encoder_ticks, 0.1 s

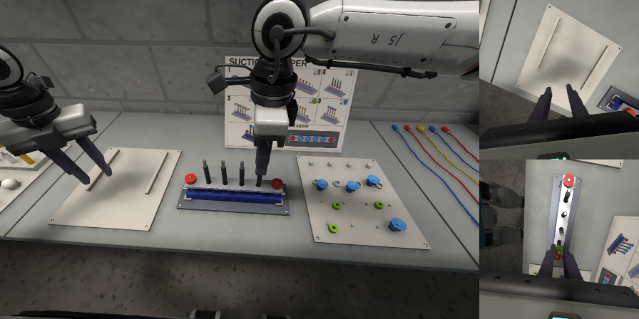R joints 107 18 -92 98 -74 91 -10, 414 -29 140, 1 0 -100, 100 -1 1, 19. L joints 103 76 -94 112 96 -97 -109, 396 377 99, 0 0 -100, 57 -82 0, 38. Torso joints 334. Base. Head 3 47. Camera 149 5 444, 68 4 -74, 6 -100 0
3264,2257,1000,3159,1207,3084,1930,19,3216,2909,982,3318,3141,946,809,38,334,0,0,2048,2086,2587

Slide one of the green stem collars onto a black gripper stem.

3261,2256,999,3154,1209,3084,1926,33,3216,2908,982,3317,3141,946,809,38,333,0,0,2048,2086,2587
